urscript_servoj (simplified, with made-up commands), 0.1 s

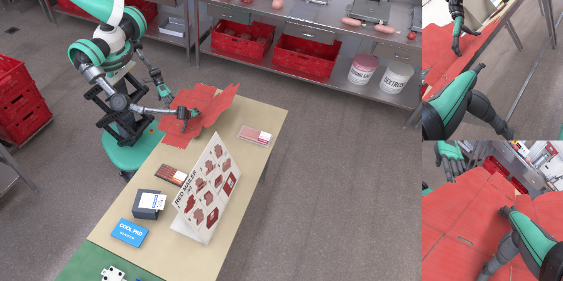R joints 61 17 -46 51 82 -80 -77, 576 -85 797, -2 2 -100, -6 100 2, 96, tips 15 -37 105, 21 130 107, 4 130 108, -13 131 104, -31 124 85. L joints -24 23 -25 127 5 -41 0, 317 60 719, 17 -11 -98, -83 53 -20, 96, tips 22 31 114, 27 -144 96, 4 -154 102, -18 -145 97, -38 -123 85. Torso joints 249. Base. Camera 1221 -1162 2119, -27 59 -77, 90 43 1
right: servoj([1.0617, 0.2965, -0.8016, 0.8851, 1.4297, -1.3943, -1.3387])
right: rq_move(0)
right: set_thumb([0.015, -0.037, 0.105])
right: set_index([0.021, 0.130, 0.107])
right: set_middle([0.004, 0.130, 0.108])
right: set_ring([-0.013, 0.131, 0.104])
right: set_little([-0.031, 0.124, 0.085])
left: servoj([-0.4126, 0.4011, -0.4299, 2.2220, 0.0856, -0.7222, 0.0087])
left: rq_move(0)
left: set_thumb([0.022, 0.031, 0.114])
left: set_index([0.027, -0.144, 0.096])
left: set_middle([0.004, -0.154, 0.102])
left: set_ring([-0.018, -0.145, 0.097])
left: set_little([-0.038, -0.123, 0.085])
set_torso([0.249])
set_base([0.000, 0.000, 0.0000])

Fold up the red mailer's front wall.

right: servoj([1.0606, 0.2706, -0.8048, 0.8205, 1.4254, -1.3777, -1.3810])
right: set_thumb([0.015, -0.036, 0.106])
right: set_ring([-0.013, 0.130, 0.104])
right: set_little([-0.031, 0.125, 0.083])
left: servoj([-0.4045, 0.4007, -0.4304, 2.2170, 0.0910, -0.7263, 0.0081])
left: set_thumb([0.022, 0.032, 0.114])
left: set_middle([0.004, -0.153, 0.103])
set_base([0.000, 0.000, 0.0001])
